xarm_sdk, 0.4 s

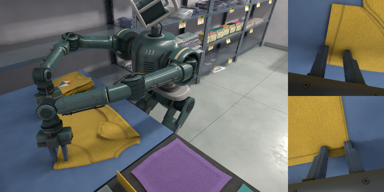R 566 -158 814, 0 0 -100, 100 -1 0, 30. L 656 134 816, 10 15 -98, -83 56 0, 27. Base. Camera 744 698 1416, -56 -61 -56, -74 68 0
right.set_servo_cartesian([565.7, -158.4, 814.3, 179.9, 0.3, 89.3])
right.set_gripper_position(233)
left.set_servo_cartesian([656.0, 134.4, 815.7, 179.8, 10.5, -124.1])
left.set_gripper_position(212)
base.move(0.0, 0.0, 0.0)

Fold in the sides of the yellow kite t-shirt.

right.set_servo_cartesian([563.7, -158.3, 809.3, 179.9, 0.3, 89.3])
right.set_gripper_position(143)
left.set_servo_cartesian([654.0, 136.0, 811.2, 179.4, 10.6, -124.2])
left.set_gripper_position(151)
base.move(-0.1, 0.2, 0.0)
